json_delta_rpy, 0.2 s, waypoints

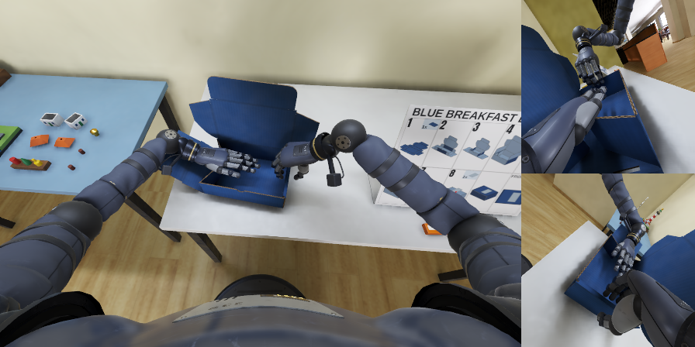R 456 -93 76, 6 1 -100, 21 98 2, 29, tips 15 25 124, 21 69 125, 4 70 125, -13 69 122, -27 72 110. L 487 88 7, -22 -42 -88, 3 90 -43, 28, tips 51 -105 74, 27 -143 97, 4 -153 102, -18 -145 97, -39 -120 88. Base. Head -1 58. Camera 117 -2 637, 53 -1 -85, -2 -100 0

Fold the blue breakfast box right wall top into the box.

{"right": {"position": {"x": -1.5, "y": -16.1, "z": 13.3}, "rotation": {"roll": -1.2, "pitch": 0.1, "yaw": -0.3}, "thumb": {"thumb_x": 0.1, "thumb_y": 0.1, "thumb_z": -0.2}, "index": {"index_x": 0.0, "index_y": -0.4, "index_z": 0.0}, "middle": {"middle_x": 0.0, "middle_y": -0.7, "middle_z": 0.0}, "ring": {"ring_x": 0.0, "ring_y": 0.4, "ring_z": 0.0}, "little": {"little_x": 0.0, "little_y": 0.6, "little_z": 0.0}}, "left": {"position": {"x": -0.6, "y": 1.7, "z": -6.1}, "rotation": {"roll": -0.5, "pitch": 1.3, "yaw": 0.2}, "thumb": {"thumb_x": -0.4, "thumb_y": 0.3, "thumb_z": 0.2}, "index": {"index_x": 0.1, "index_y": 0.5, "index_z": 0.3}, "middle": {"middle_x": -0.1, "middle_y": -0.1, "middle_z": -0.1}, "ring": {"ring_x": 0.1, "ring_y": 0.3, "ring_z": 0.2}, "little": {"little_x": -1.0, "little_y": -2.5, "little_z": -3.6}}}
